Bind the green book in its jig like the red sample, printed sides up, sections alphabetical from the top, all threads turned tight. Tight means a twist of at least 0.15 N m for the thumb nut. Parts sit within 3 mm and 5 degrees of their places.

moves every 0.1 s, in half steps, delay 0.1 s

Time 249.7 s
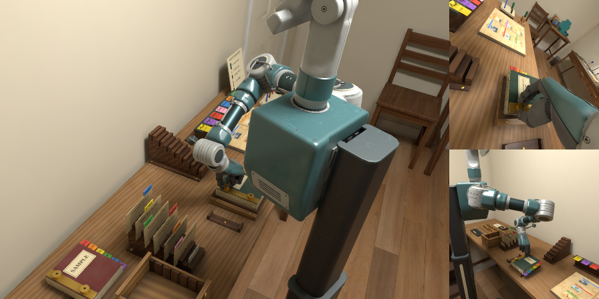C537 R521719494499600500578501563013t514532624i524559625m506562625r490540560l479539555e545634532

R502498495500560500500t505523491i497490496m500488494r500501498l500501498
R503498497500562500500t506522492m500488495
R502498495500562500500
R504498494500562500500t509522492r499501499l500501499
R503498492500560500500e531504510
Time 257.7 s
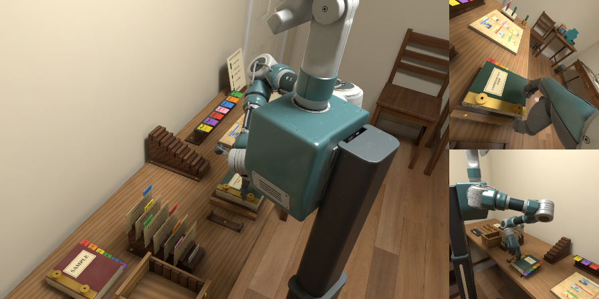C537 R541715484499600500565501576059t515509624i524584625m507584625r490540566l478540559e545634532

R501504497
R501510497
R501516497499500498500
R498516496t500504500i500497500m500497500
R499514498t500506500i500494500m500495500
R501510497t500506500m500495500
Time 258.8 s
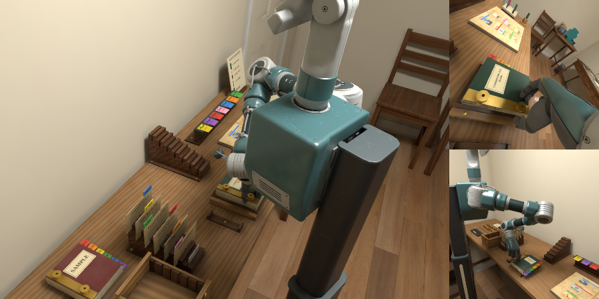C537 R541719484500600499565500576042t515518624i524574625m507575625r490540566l478540559e545636531

Ri500496500m500495500
Rt500504500i500496500m500495500
Rt500504500i500496500m500495500
Rt500504500i500496500m500495500
Rt500504500i500496500m500495500
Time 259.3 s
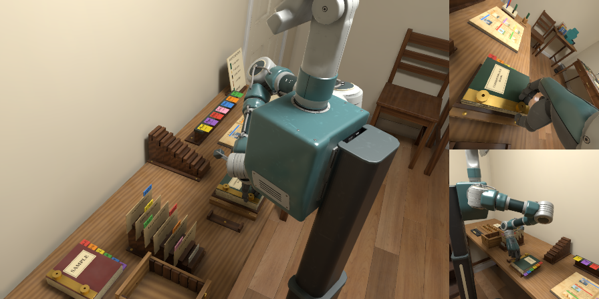C537 R541719484500600499565501576029t515523624i524568625m507567625r490540566l478540559e545636531

Rt500504500i500496500m500495500
Rt500504500i500496500m500495500
Rt500504500i500496500m500495500
Rt500504500i500496500m500500499
Rt500501500i499500500m500504499
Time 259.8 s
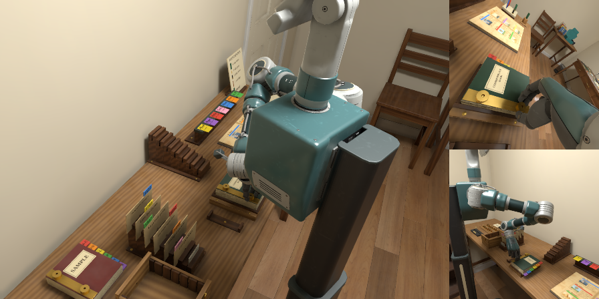C537 R542719484500600499565500576017t515529624i524562625m507561626r490540566l478540559e545636531

R498500496t500494500i500510500m500511499
Rt500492500i500513500m500511500
Ri500509500m500506501
Rt500498500i500502500
Rm500499500
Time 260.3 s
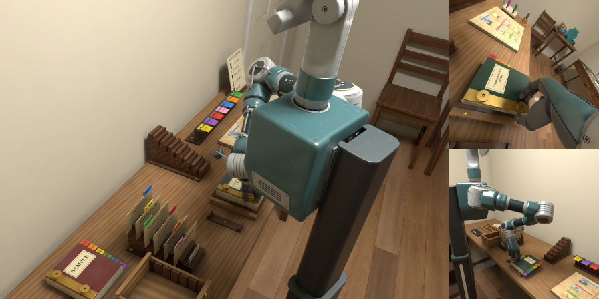C537 R541719484500600499565501576035t515523625i524572626m507572625r490540566l478540559e545636531

Ri500498500
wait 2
R499494498
R499486498
R499474498
R501464497
hold
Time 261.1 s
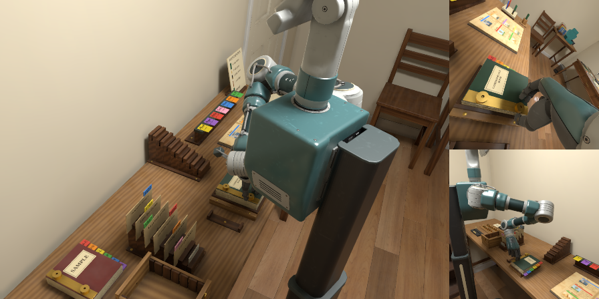C537 R541717484500600499565501576033t515523625i524571625m507571625r490540566l478540559e545634532

R501500497
R499512498
R499508498
hold
hold
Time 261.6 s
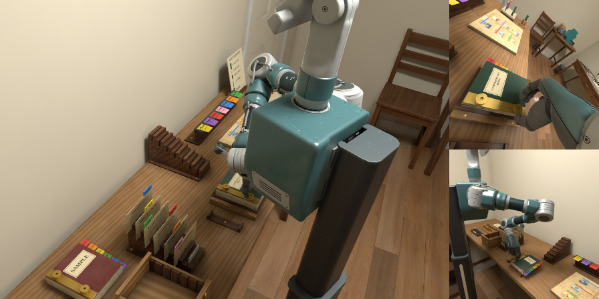C537 R541715484500600499565500576033t515523625i524571625m507571625r490540566l478540559e545633532

hold
R500506496501500502500
R500512496
R501516497
R499516498t500503500i500497500m500497500
R499514498t500505500i500495500m500495500
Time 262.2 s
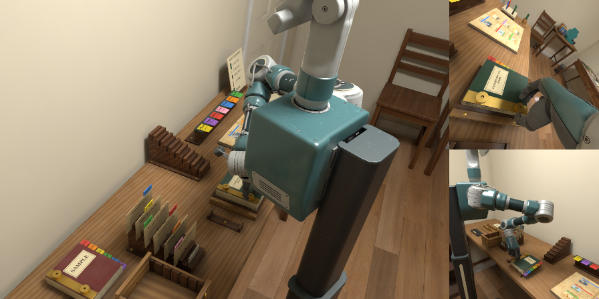C537 R541717484499600500565501576033t515523625i524570625m507571625r490540566l478540559e545635532

R499510498t500505500i500495500m500495500
Rt500505500i500495500m500495500
Rt500505500i500495500m500495500
Rt500505500i500494500m500495500
Rt499500500i500494500m500495500
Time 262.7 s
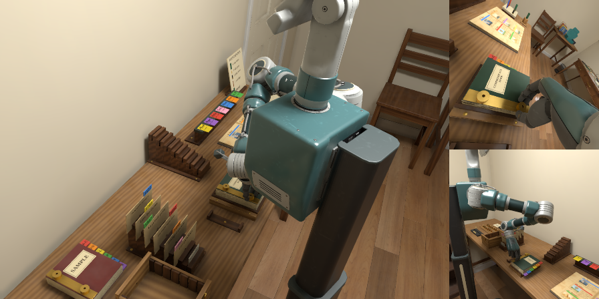C537 R541719484499600500565501576019t515529625i524563626m507564625r490540566l478540559e545636531

Ri500494500m500500499
Rt500507498i499498499m499497498
Rt501514497i499496498m499495498r500500497l501500498
R500500496t502518495i498494497m499493498
Rt501516495i499493497r500500497l501501497
Ri498492497m500493497r500500497
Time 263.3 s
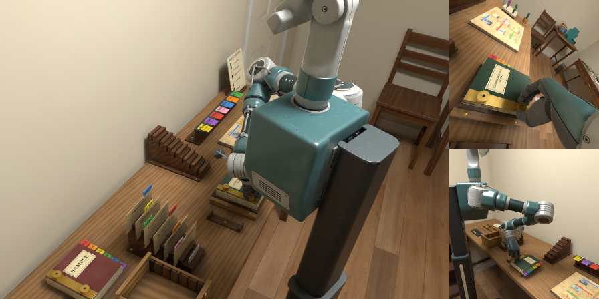C537 R541719484499600500565501576014t516532625i524560626m506561625r490540564l479540558e545636531

Rt501517495i498490497m500491497r500500497l500500498
R501498497500510500500t502523491i498488495m500489495r500500497l500500498
R501498497500524500500t501524491i498487496m500489495r500500497l500500498
R501500497500540500500t501525491m499489495l500501498
R501498497500550500500m499488495r500501498l500501498
R503498497500558500500t503524491l500501498
